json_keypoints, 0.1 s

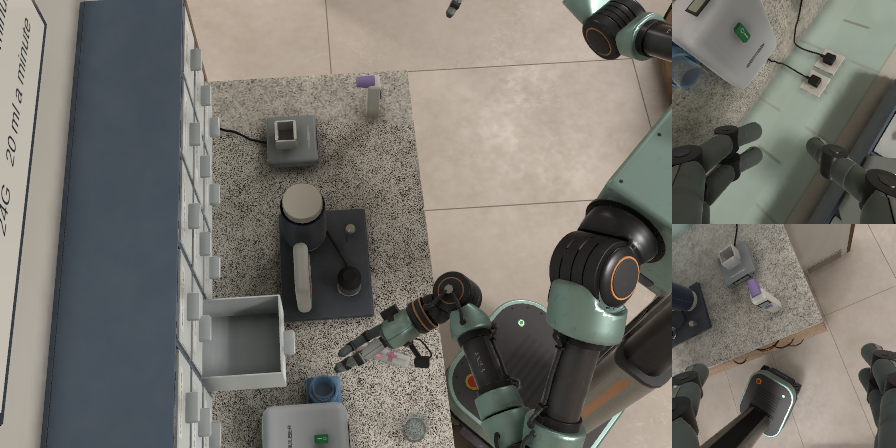R 652 -252 1207, 16 40 -90, 43 -85 -30, 126, tips 0 -75 146, 12 74 147, -12 74 147. L 310 503 1153, 37 81 -45, -19 54 82, 37, tips 0 28 145, 12 -27 146, -12 -26 146. Camera 70 791 2542, 28 -31 -91, -75 -66 -1
{"right": {"points": [632.7, -300.2, 1315.1, 620.0, -189.7, 1229.2, 683.3, -313.6, 1184.7], "thumb": [0.0, -74.9, 145.6], "index": [11.5, 73.6, 146.7], "middle": [-11.5, 73.6, 146.7]}, "left": {"points": [265.8, 405.3, 1207.5, 304.5, 518.2, 1176.4, 315.4, 487.3, 1129.8], "thumb": [0.0, 27.7, 145.3], "index": [11.5, -26.8, 146.3], "middle": [-11.5, -26.0, 146.0]}}

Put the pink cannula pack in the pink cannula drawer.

{"right": {"points": [632.3, -300.6, 1315.0, 619.7, -190.1, 1229.2, 683.0, -314.0, 1184.7]}, "left": {"points": [270.0, 396.4, 1187.8, 307.2, 503.6, 1139.5, 320.5, 465.8, 1099.2], "thumb": [0.0, 27.4, 145.2], "index": [11.5, -26.9, 146.2], "middle": [-11.5, -26.1, 146.0]}}
